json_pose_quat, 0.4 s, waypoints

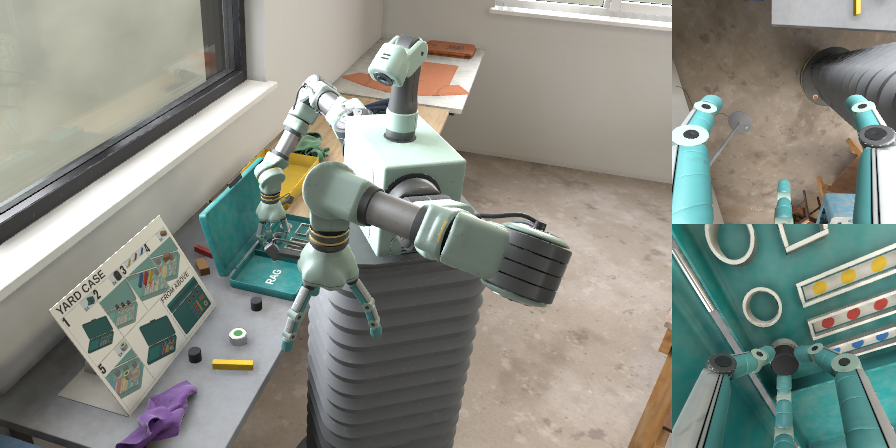R 214 -524 35, -1 0 -100, -12 99 0, 26, tips 0 -20 146, 18 11 146, -19 11 146. L 269 363 447, 0 0 -100, 0 -100 0, 142, tips 0 82 147, 71 -41 147, -71 -41 147. Base. Camera 470 1083 1079, -24 -82 -52, -97 26 4
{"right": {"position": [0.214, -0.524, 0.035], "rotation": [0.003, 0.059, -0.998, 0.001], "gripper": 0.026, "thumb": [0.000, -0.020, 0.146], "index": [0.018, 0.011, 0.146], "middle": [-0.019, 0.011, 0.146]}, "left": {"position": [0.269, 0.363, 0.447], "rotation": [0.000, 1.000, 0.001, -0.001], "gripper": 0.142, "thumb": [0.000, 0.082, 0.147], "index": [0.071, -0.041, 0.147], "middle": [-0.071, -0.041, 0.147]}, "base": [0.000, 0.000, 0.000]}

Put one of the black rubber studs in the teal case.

{"right": {"position": [0.214, -0.523, 0.035], "gripper": 0.030, "thumb": [0.000, -0.022, 0.146], "index": [0.021, 0.012, 0.146], "middle": [-0.021, 0.012, 0.146]}, "left": {"rotation": [0.001, 1.000, 0.000, 0.000]}}
